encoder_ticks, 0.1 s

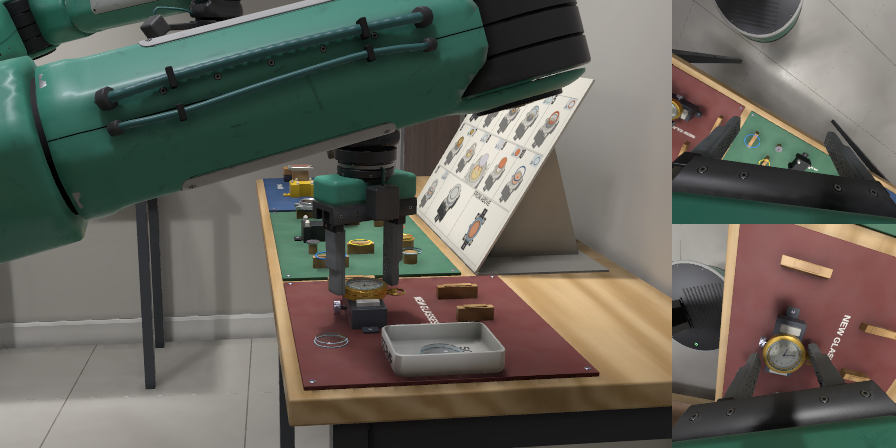R joints 106 19 -105 98 -77 78 -17, 557 -17 46, 0 0 -100, 100 3 0, 63. L joints 114 54 -93 115 110 -98 62, 491 247 183, 0 0 -100, 0 100 0, 110. Torso joints 555. Camera 72 -802 329, 48 85 -23, 87 -49 0
3249,2267,848,3161,1176,2939,1860,63,3347,2659,985,3358,3297,930,2758,110,555

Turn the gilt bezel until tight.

3232,2272,867,3165,1156,2950,1543,63,3346,2660,984,3359,3295,932,2759,110,557
